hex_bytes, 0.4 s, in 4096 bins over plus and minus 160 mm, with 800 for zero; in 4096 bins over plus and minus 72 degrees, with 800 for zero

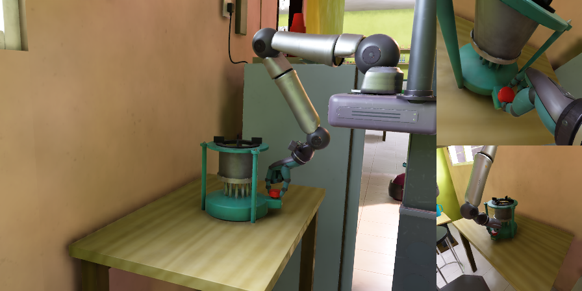R 205 393 1301, -16 98 -12, -72 -4 69, 20, tips 13 22 124, 16 69 126, 6 45 63, -10 43 56, -22 41 51. Base. Camera 470, 0 18 98, 100 -2 0

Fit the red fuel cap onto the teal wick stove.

7ED7E68066E18F1B62F12811803800800800800800800800800800800800800800800800800
